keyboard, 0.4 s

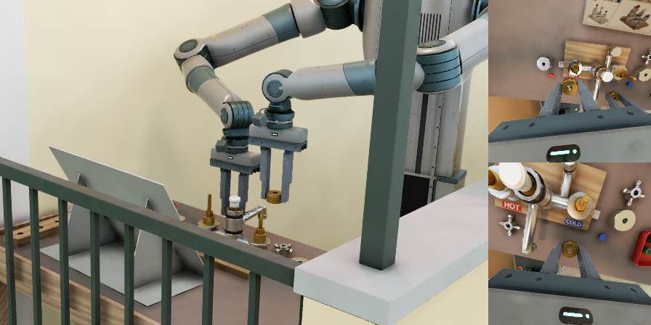R -2 636 1824, 0 100 -1, -83 0 56, 38. L 95 529 1651, 0 100 0, -90 0 43, 39. Base. Camera 701, 1 26 96, 100 -4 0

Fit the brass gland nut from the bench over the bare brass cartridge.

R> a34 r72 s45 q12 x13 L> a21 f3 s8 q16 x13
